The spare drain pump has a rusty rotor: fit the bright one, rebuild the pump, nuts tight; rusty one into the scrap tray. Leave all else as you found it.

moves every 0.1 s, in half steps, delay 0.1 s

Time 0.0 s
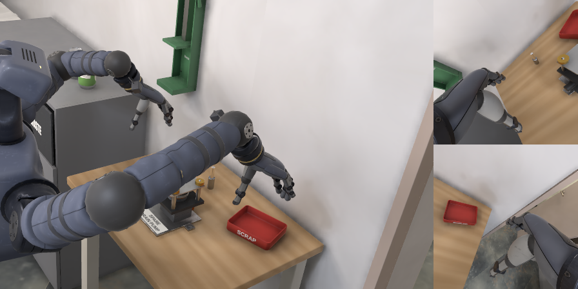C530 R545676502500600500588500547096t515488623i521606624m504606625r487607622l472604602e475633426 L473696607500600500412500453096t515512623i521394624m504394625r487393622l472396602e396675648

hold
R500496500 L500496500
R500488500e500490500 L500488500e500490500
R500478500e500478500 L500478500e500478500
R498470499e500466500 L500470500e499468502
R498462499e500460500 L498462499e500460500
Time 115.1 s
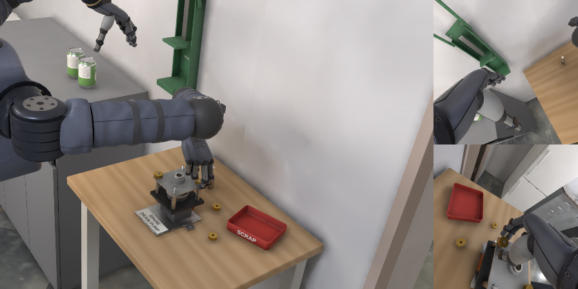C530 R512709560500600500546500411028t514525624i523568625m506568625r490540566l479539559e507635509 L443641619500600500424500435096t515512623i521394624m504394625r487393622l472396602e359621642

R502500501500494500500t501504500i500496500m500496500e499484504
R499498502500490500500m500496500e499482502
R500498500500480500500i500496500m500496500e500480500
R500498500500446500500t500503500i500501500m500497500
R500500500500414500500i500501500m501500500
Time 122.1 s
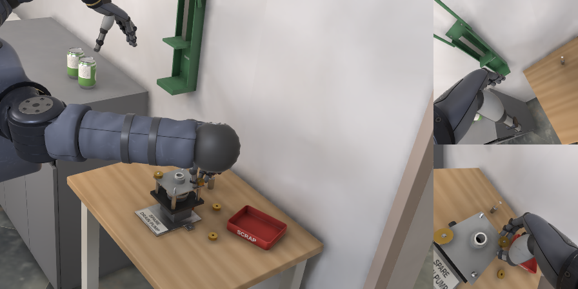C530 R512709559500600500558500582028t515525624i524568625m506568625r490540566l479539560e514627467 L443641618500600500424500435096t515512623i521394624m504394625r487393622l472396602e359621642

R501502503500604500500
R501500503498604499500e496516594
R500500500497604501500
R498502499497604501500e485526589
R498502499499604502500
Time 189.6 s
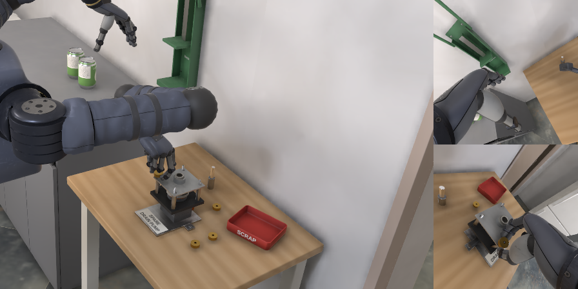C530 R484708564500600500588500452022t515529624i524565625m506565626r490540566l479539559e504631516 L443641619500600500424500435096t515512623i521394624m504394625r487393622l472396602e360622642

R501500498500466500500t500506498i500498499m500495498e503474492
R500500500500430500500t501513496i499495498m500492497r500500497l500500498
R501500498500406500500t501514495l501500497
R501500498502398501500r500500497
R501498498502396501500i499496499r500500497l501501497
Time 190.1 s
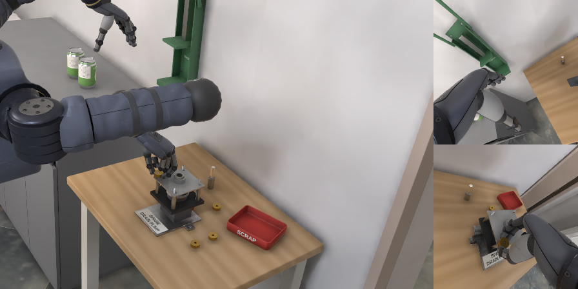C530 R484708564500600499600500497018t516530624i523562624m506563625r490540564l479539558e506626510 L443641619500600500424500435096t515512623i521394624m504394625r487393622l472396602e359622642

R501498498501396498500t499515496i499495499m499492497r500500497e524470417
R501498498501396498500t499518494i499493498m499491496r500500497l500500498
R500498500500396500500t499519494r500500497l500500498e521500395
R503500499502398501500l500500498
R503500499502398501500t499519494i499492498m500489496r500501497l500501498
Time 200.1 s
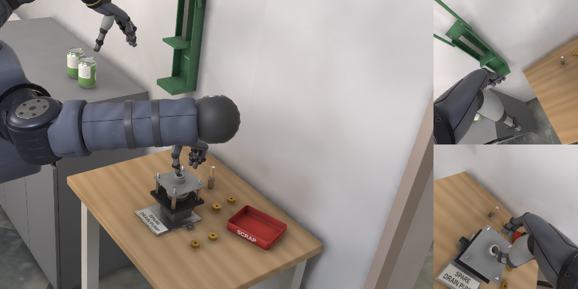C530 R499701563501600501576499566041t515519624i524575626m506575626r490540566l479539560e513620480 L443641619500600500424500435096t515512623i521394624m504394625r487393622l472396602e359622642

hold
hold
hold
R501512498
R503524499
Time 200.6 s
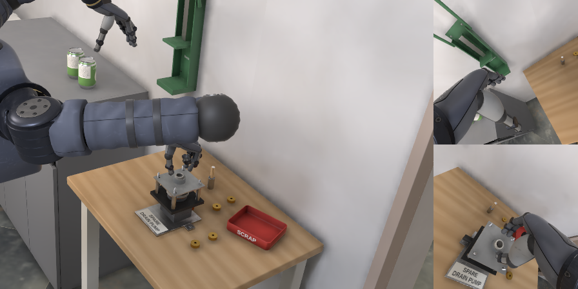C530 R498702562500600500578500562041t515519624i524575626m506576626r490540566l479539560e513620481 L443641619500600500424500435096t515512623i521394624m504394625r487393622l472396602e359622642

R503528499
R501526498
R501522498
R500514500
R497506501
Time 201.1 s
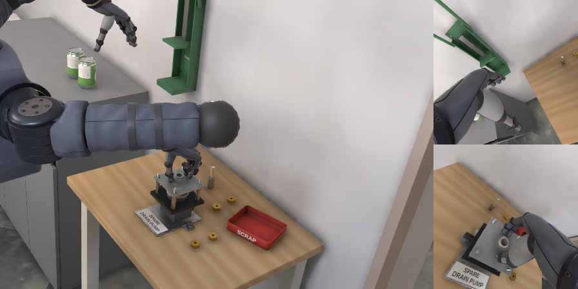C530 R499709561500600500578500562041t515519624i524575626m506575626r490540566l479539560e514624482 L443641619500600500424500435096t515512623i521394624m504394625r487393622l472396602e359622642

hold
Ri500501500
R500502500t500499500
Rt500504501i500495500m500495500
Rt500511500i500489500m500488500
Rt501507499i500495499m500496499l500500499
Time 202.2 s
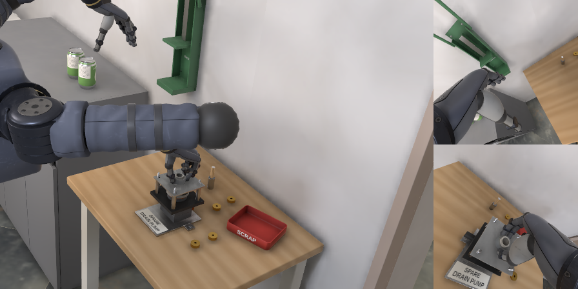C530 R498709561500600500578500562027t515526624i524568625m506568624r490540562l479539556e514625482 L443641619500600500424500435096t515512623i521394624m504394625r487393622l472396602e359622642

R500480500t502523493r500500497l500500498
R502474501r500500497l500500498e497478498
R500472500
R500470500r500501498l500501498
R500470500
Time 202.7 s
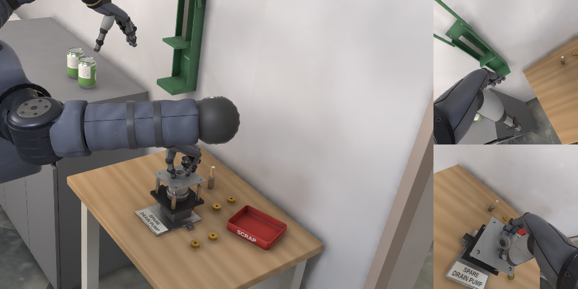C530 R498704562500600500578500562026t514526624i524568625m505568624r490540559l479540553e513621481 L443641619500600500424500435096t515512623i521394624m504394625r487393622l472396602e359622642

R501480498500502500500
Rr500501499l500501499
R500496500
hold
R495496504m501490497r499501499l500501499
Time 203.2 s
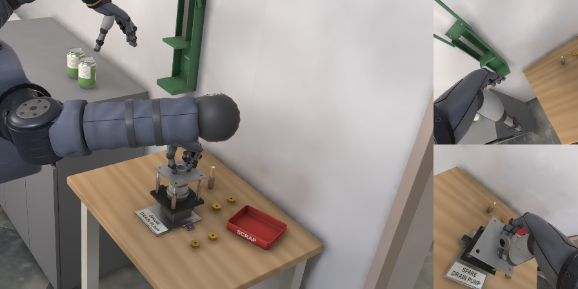C530 R499701562500600500579500562026t514527624i524568625m505568624r491541557l478541552e513619480 L443641619500600500424500435096t515512623i521394624m504394625r487393622l472396602e360622642

R482496519
R466494539
R449490557r500501499e487498579
R438490569e481494591
R433490575e473494596
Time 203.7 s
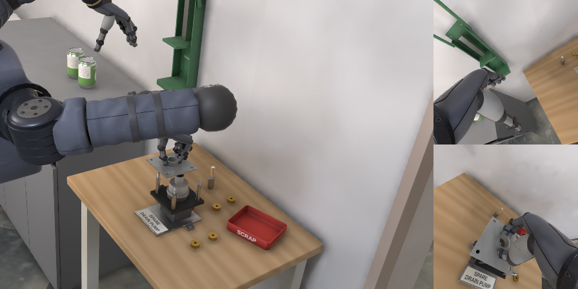C530 R490700571500600500579500562026t514527624i524568625m507568625r490542556l478542551e512619491 L443641619500600500424500435096t515512623i521394624m504394625r487393622l472396602e360622642

R434492574503500499500e468502592
R437502571e464510587
R439518567e461522585
R450542555e464536573
R462564542e469548559
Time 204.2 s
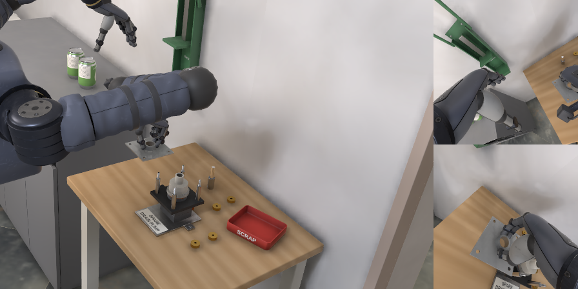C530 R472704592500600500579500562026t514527624i524568625m507568625r490543556l478542551e501624520 L443641619500600500424500435096t515512623i521394624m504394625r487393622l472396602e360622642

R479580524e482566536
R492588509e495582511
R498590499e498584499
R499586497e496592492
R500566500e494570491
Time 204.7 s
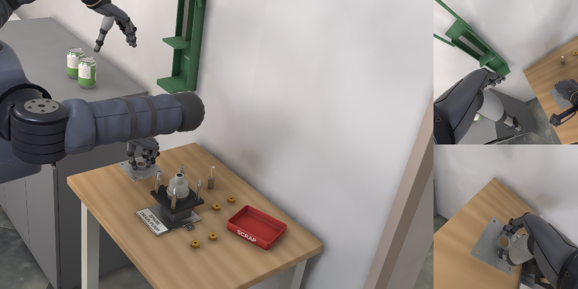C530 R468728595500600501579500562026t514527624i524568625m507568625r490543556l478542551e497645524 L443641619500600500424500435096t515512623i521394624m504394625r487393622l472396602e360622642

R499550497e493542495
R498532499e496520499
R500518500
R501506498
hold
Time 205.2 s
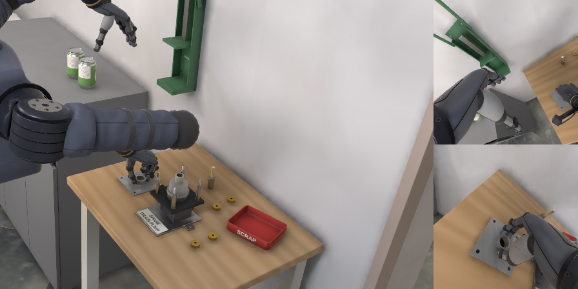C530 R468737595500600501579499562026t514527624i524568625m507568625r490543556l478542551e496652524 L443641619500600500424500435096t515512623i521394624m504394625r487393622l472396602e359622642

hold
hold
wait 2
R500502500t501512497i499494498m500495498
Rt499500500i500499500m500499500
Rt500499500i500502500m500502500
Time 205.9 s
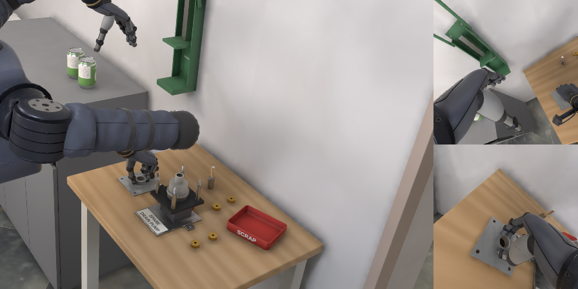C530 R469737595500600501579499562027t514526624i524568625m507568625r490543556l478542551e496653524 L443641619500600500424500435096t515512623i521394624m504394625r487393622l472396602e360622642

Rt500497500i500503500m500503500
R498498499t500497500i500504500m500504500
R500492500t500494500i500505500m500505500r500499502l500499501
R500472500t501495500r500497503l501497503
R501450498r500498506l500499504
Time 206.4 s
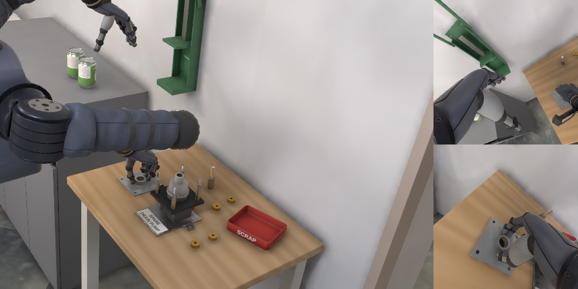C530 R468734595500600501579499562040t514520624i524574625m507574625r490541557l478541552e496651524 L443641619500600500424500435096t515512623i521394624m504394625r487393622l472396602e360622642

R501432498r500499504l500499503e513456495
R500422500r500500503l500501504e513448495
R500418500r500500502l501499504e511450495
R501420498r500500502l501499504e511452491
R506420492r500500502e514448483 Le501496498
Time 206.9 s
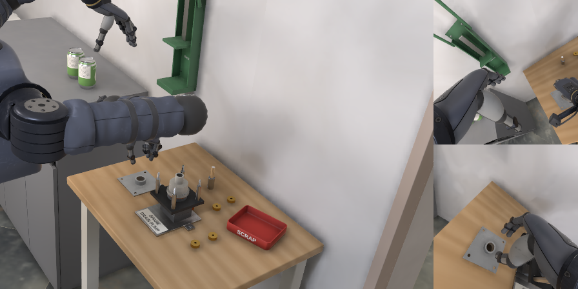C530 R469714595500600501579499562042t515519624i524575625m507575625r490540563l479539558e500638522 L443641619500600500424500435096t515512623i521394624m504394625r487393622l472396602e359622642

R515424481r500500502e519450472 Le501498498
R529436464r500500502e526458455
R543450452e534464436
R553474441e534478426
R557492435e533484421
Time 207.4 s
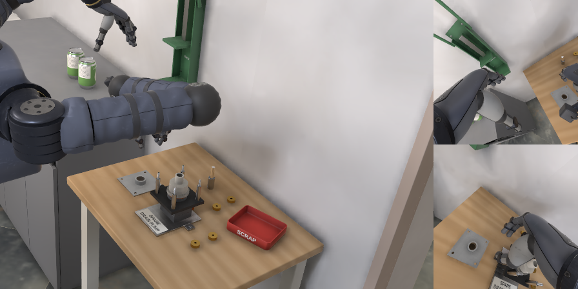C530 R478698585500600501579499562042t515518624i524575625m507575625r490540565l479539559e507628508 L443641619500600500424500435096t515512623i521394624m504394625r487393622l472396602e359622642

R557506432497500501500
R558510433r500500501
R555514434
R555512438
R545510449e508500428
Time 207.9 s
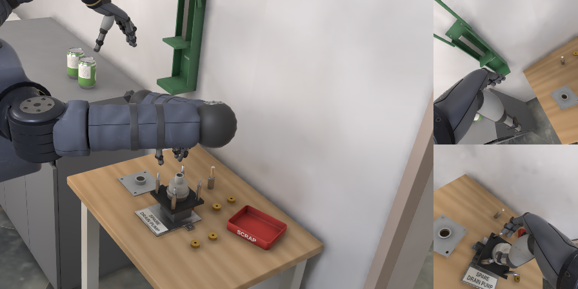C530 R492701568500600500579500562042t515518624i524575625m507575625r490540566l479539559e513628489 L443641619500600500424500435096t515512623i521394624m504394625r487393622l472396602e359621642

R532508461e504494449
R516502480e501496474
hold
hold
hold
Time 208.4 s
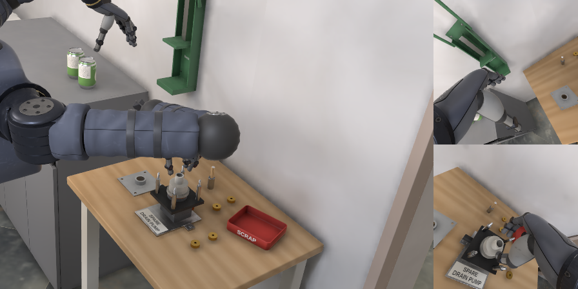C530 R498702562500600500579500562042t515518624i524575625m507575625r490540566l479539559e514628478 L443641619500600500424500435096t515512623i521394624m504394625r487393622l472396602e359621642

R499512502t500503500i500497500m499497500
R501524503t500506500r500500499
R501528503t500502500m500498500r500501500
R499526502t501507499i499496499m500496499r500500499
R500520500t500499500i500500501m501500500r500500501
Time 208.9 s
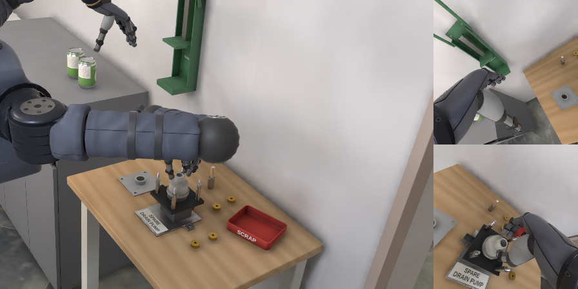C530 R498707562500600500579500562034t515523624i524571625m506572625r490540566l479539559e514631479 L443641619500600500424500435096t515512623i521394624m504394625r487393622l472396602e359621642

R500512500i500501500m500501500
R500506500
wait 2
Rr500500499
Rt500503500i500497500m500496500
Rt500511500i500489500m500489500
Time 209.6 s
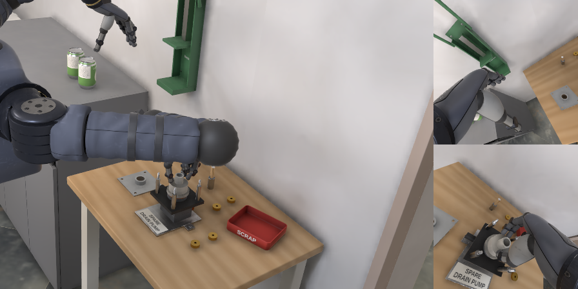C530 R498709562500600500579500562036t515522624i524572625m506573625r490540566l479539559e514632480 L443641619500600500424500435096t515512623i521394624m504394625r487393622l472396602e359621642

Rm500489500
Rt500502500i500499500m500499500
Rt501508498i499498499m500497498r500501498l500500498
Rt501515495i499495498m500494497r500500497
R498498499t502519494i499491498m499490497r500500497l501500497
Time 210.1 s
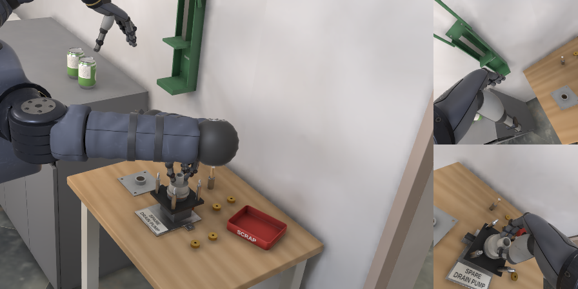C530 R498709562500600500579500562021t515530624i524565625m506565625r490540565l479539559e514632480 L443641619500600500424500435096t515512623i521394624m504394625r487393622l472396602e359621642

R498484499t501516495m499490497r500500497
R500468500t500509498i499496499m500492498r500500497l501501497
R500450500m500493497r500500497e500468490
R500440500r500500497l500500498e498460489
R500442500t500511497i500497499r500500497l500500498
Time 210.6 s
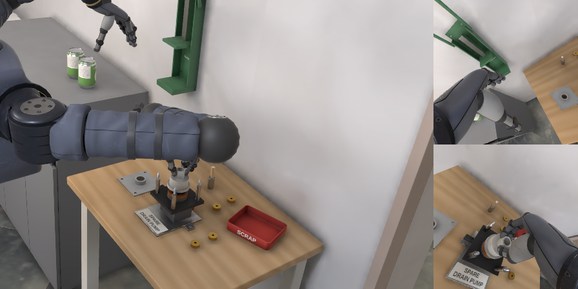C530 R498701562500600500579500562016t516532624i523562625m506564625r490540560l479540554e514626478 L443641619500600500424500435096t515512623i521394624m504394625r487393622l472396602e359622642

R500454500
R500474500
Rr499501499l500501499
hold
hold
R497498525r500501499l500501499e501492527 Le497492501
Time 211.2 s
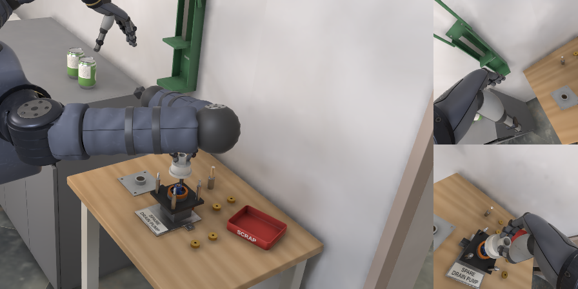C530 R498693562500600500579500562016t516532624i524562625m506564625r490541557l479541552e514623476 L443641619500600500424500435096t515512623i521394624m504394625r487393622l472396602e359622642

R496494551e498488552
R497494575
R495494591r500501499
R495492599499500497500
R495494596t499511496r500502499
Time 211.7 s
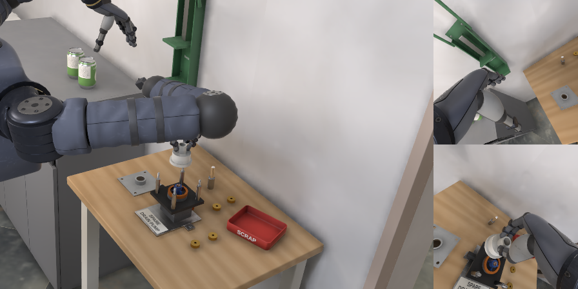C530 R497692580500600500579500562016t516532624i524562625m506564625r490542556l478542551e511622496 L443641619500600500424500435096t515512623i521394624m504394625r487393622l472396602e359621642

R495508591501500498500t500513496i499496499m500492497e474510584
R495526584t500515495i499495499m500491497e471516577
R497552568t500516495i499494498m500490496
R498572549501500498500t500517495i499493498m500489496
R499584526
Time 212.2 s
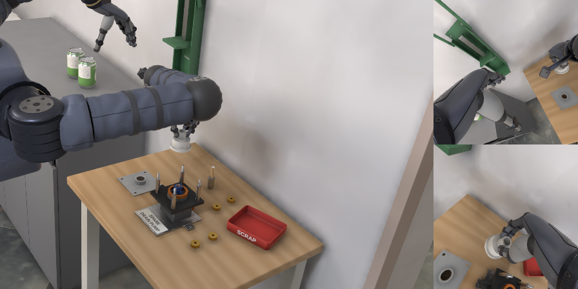C530 R496697601501600499579500562016t515533624i523562625m506565625r490543556l478542551e505627513 L443641619500600500424500435096t515512623i521394624m504394625r487393622l472396602e359621642

R500590507e488550521
R501588498e490548515
R501582498e489548512
R500568500t501514495i499495498m499490496
R500550500t500512496i499496499m499491497
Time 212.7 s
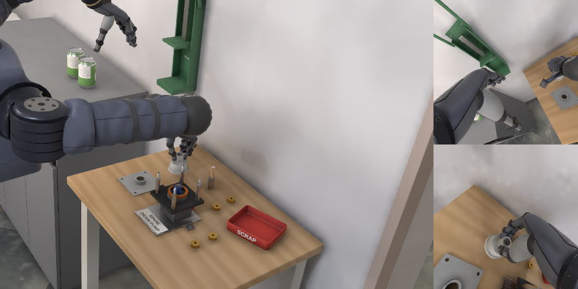C530 R496721605502600500579499562015t515533624i523561625m507564625r490543556l478542551e501641519 L443641618500600500424500435096t515512623i521394624m504394625r487393622l472396602e359621642

R498534499t500511496
R499520497
hold
R500502500
hold
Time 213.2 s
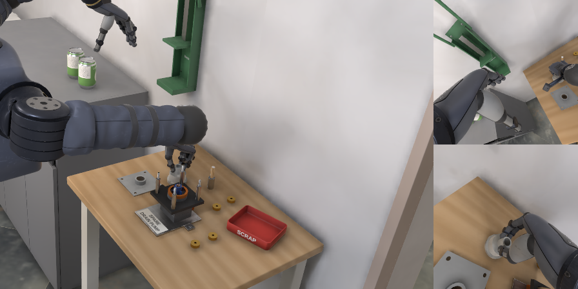C530 R496729605502600500579499562016t515532624i523561625m506564625r490543556l478542551e500646520 L443641619500600500424500435096t515512623i521394624m504394625r487393622l472396602e359621642

R500500500
Rt500509498i500497499m500494498
R501502498t500503499i500499499m500498499
Rt500499500i500501500m500501500
R500502500t500498500i500503500m500502500
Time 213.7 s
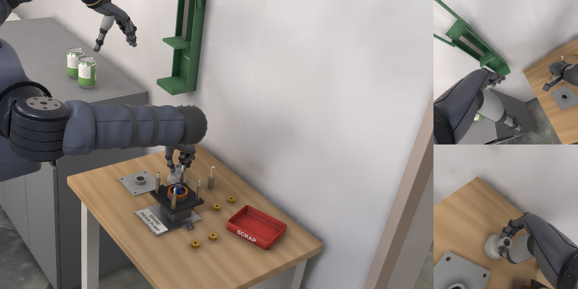C530 R496729605502600500579498562017t515531624i523561624m506564625r490543556l478542551e500646520 L443641619500600500424500435096t515512623i521394624m504394625r487393622l472396602e359621642

R500496500t500497500i500504500m500503500
R500474500t500496500i500505500m500504500
R500450500t500488500i500512501m500512500r500498504l501498502e509466494
R500430500t500481500i500520501m500519500l501498506e511456491
R499420497t500483501r500498507l500499504e511450491
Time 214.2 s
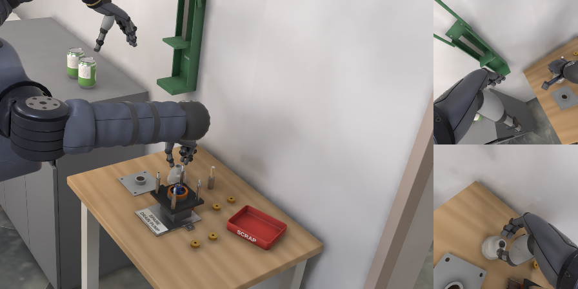C530 R496720605502600500579498562043t515519624i523575626m506577626r490542559l479540553e501640519 L443641619500600500424500435096t515512623i521394624m504394625r487393622l472396602e359621642

R500418490t500489500i500511500r500500504l500499503e514446483
R501420481r500500504l500500502e515450474
R503426463e521450459
R503436443m501500500r500500502l500500502
R505456423r500500502
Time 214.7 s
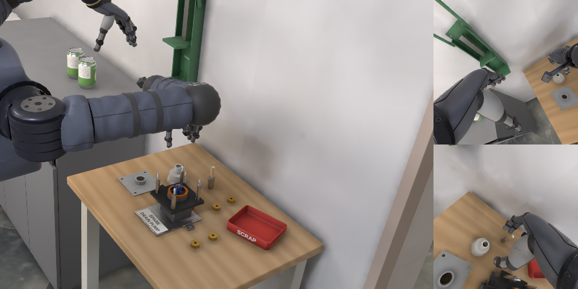C530 R496699597502600500579498562063t515508624i523586626m506586625r490541564l478539558e507627510 L443641619500600500424500435096t515512623i521394624m504394625r487393622l472396602e359621642

R505474411501500503500r500499501l500500502
R505488404r500499501
R507498402499500502500l501500501e520490414
R505510404e516494414
R503522412499500502500e511510420
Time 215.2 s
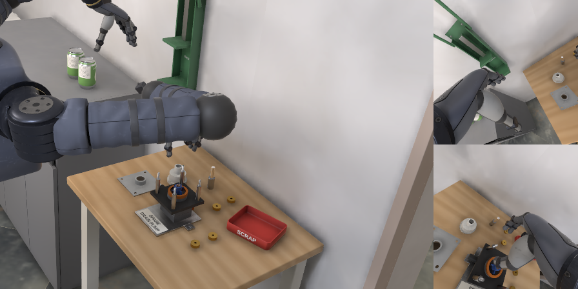C530 R498696574501600501579499562064t514508624i523586626m507586625r490540566l479539560e513624491 L443641619500600500424500435096t515512623i521394624m504394625r487393622l472396602e359621642

R502548438e508528447
R502570465e504538481
R502570487e502538501
R500552500e500526510
R499528502
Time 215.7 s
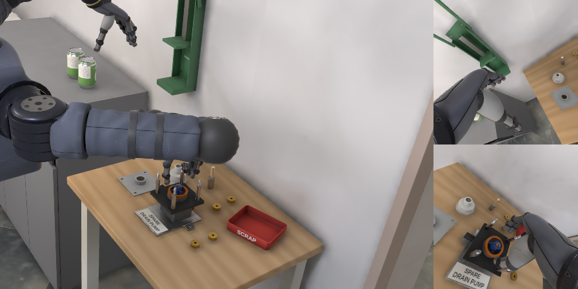C530 R498712562500600500579500562064t514508624i523586626m507586625r490540566l479539560e514632480 L443641619500600500424500435096t515512623i521394624m504394625r487393622l472396602e359621642

hold
R499500497
hold
R500500500
hold
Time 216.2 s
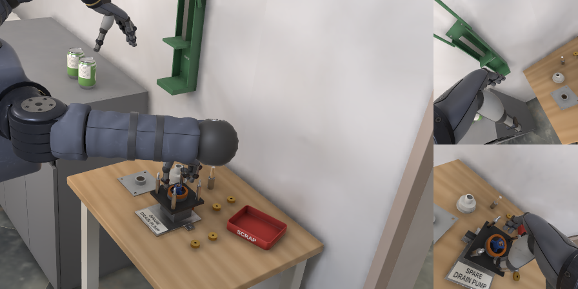C530 R498712562500600500579499562064t514508624i523586626m507586625r490540566l479539560e514633480 L443641618500600500424500435096t515512623i521394624m504394625r487393622l472396602e359621642

hold
hold
hold
R502518501
R503534502
R502534501
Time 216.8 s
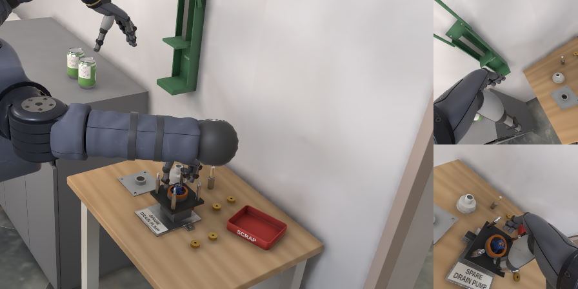C530 R498714562500600500579499562064t514508624i523586626m507586625r490540566l479539560e514634481 L443641618500600500424500435096t515512623i521394624m504394625r487393622l472396602e359621642

R500524500
R500512500500500500500
R498504499
hold
hold
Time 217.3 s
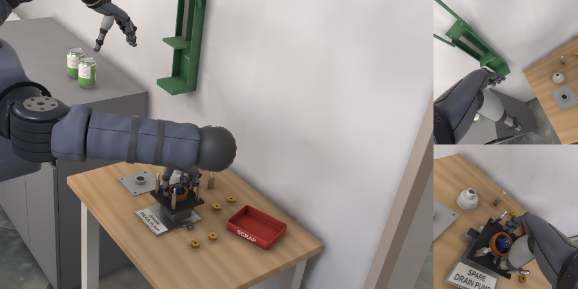C530 R498719562500600500579500562064t514508624i523586626m507586625r490540566l479539560e514637482 L443641619500600500424500435096t515512623i521394624m504394625r487393622l472396602e359621642

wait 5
Rt501506500i500492500m500492500
Ri500489500m500489500
Rm500495500
Rt500500501m500496500
Rt500505500i500500499m500499500
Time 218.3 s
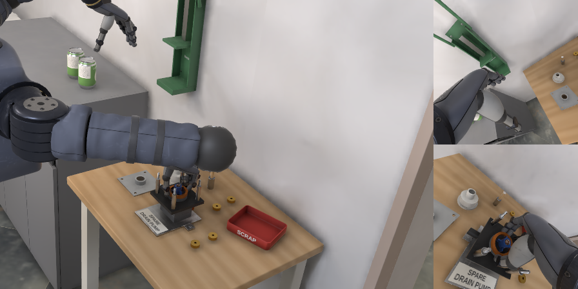C530 R498719562500600500579500562052t515511624i524577626m507579625r490540566l479539560e514637482 L443641619500600500424500435096t515512623i521394624m504394625r487393622l472396602e359621642

Rt500511499i500498499m499496499r500500497l500500498
Rt501516498i500496499m499495498
Rt501513499r500500497l501500497
R501492498t501513498i499493499m500492498r500500497
R501476498l501500498
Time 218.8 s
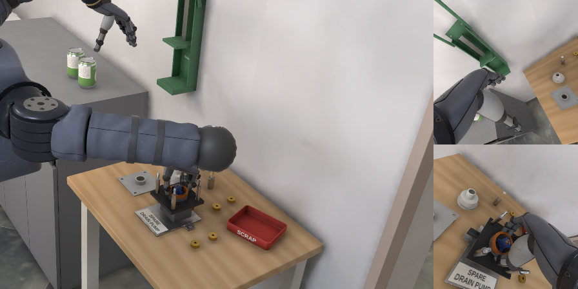C530 R498719562500600500579500562049t515514624i524578625m506578625r490540562l479539557e514637481 L443641619500600500424500435096t515512623i521394624m504394625r487393622l472396602e359621642

R500458500r500500497l500500498e502470494
R498444499r500500497l500500498
R498438499
R500442500t500514499i500493500m500493499r500501497l500501498
R500458500
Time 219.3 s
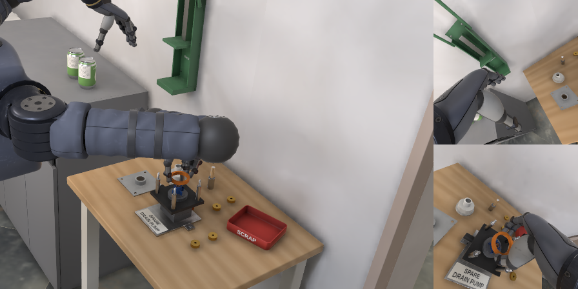C530 R498706562500600500579500562049t515514624i523577625m506578625r491540559l479539554e514630479 L443641619500600500424500435096t515512623i521394624m504394625r487393622l472396602e359621642

R500480500
Rr499501499l500501498
hold
hold
R475498505500510500500t501514498r500502499l500501499e499498526
R448496508500520500500e497500554
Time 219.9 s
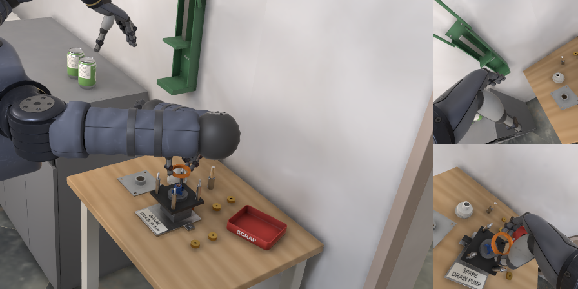C530 R498702562500600500579500562049t514514624i524577626m506578625r490541557l478541551e514628478 L443641619500600500424500435096t515512623i521394624m504394625r487393622l472396602e359621642

R424494511500530500500e491502584
R412492512500536500500
R403494513500540500500
R402498512499542502500e460522618 Le501502498
R407510511499546502500e444510624
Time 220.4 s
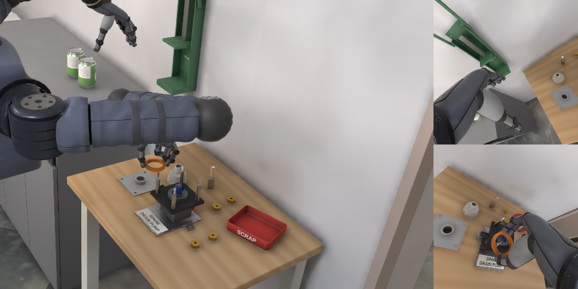C530 R478701564500600501593500537049t515514624i524577626m506578625r490543556l478542551e510630501 L443641619500600500424500435096t515512623i521394624m504394625r487393622l472396602e359620642

R416526510500548500500e441524610
R431548508500530500500e451544578
R449570506e462556549
R474584502500502500500e475556526
R490588500e483566507
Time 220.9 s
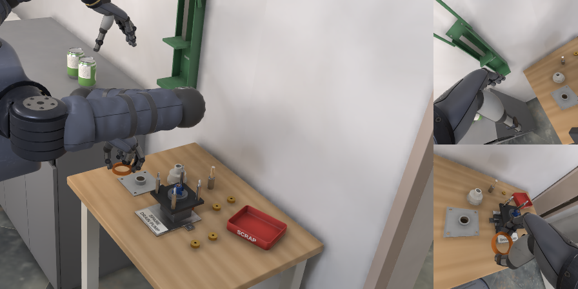C530 R456713567500600500600500507049t515514624i524577626m506578625r490543556l478542551e496642527 L443641619500600500424500435096t515512623i521394624m504394625r487393622l472396602e359620642

R498588499t502514498i498493499e486564500
R500584500
R500566500
R498548499
R498532499
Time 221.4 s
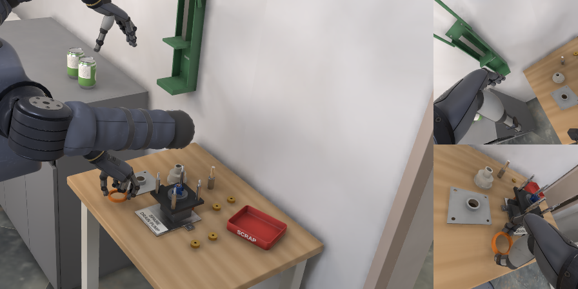C530 R456734567500600500600500506049t515514624i523577625m506578625r490543556l478542550e492656526 L443641619500600500424500435096t515512623i521394624m504394625r487393622l472396602e359620642

R500520500
hold
R501502498
hold
hold
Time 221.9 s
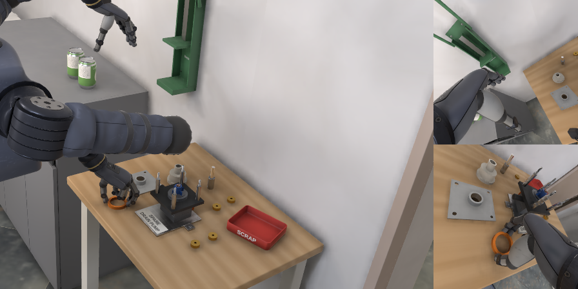C530 R456738567500600501600500506049t515514624i523577625m506578625r490543556l478542551e492658526 L443641619500600500424500435096t515512623i521394624m504394625r487393622l472396602e359620642

R500502500t500510499i500495499m500495499
R500504500t500503500i500498500m500498500
Rt500499500i500501500m500501500
R500496500t500498500i500503500m500503500
R500474500t500497500i500504500m500504500e506480502
R500446500t500496500i500505500m500505500e511466502
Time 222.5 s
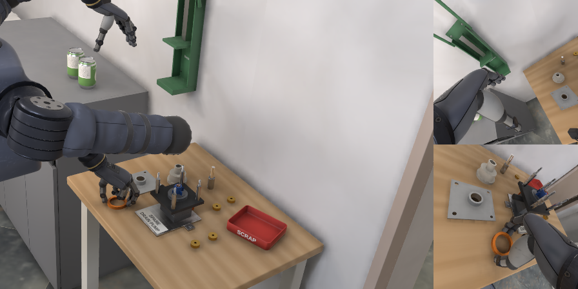C530 R456736567500600501600500506055t515511624i523580625m506580625r490543556l478542551e492656526 L443641619500600500424500435096t515512623i521394624m504394625r487393622l472396602e359620642

R500426500t500496500i500506500m500506500r500498504l500498504e513456502
R498416499r500499503l500499503e516454499
R500412500r500498507l501498506e515454496
R504414501r500500504l500499502e517450493
R514414497r500500504l500500502e518444488
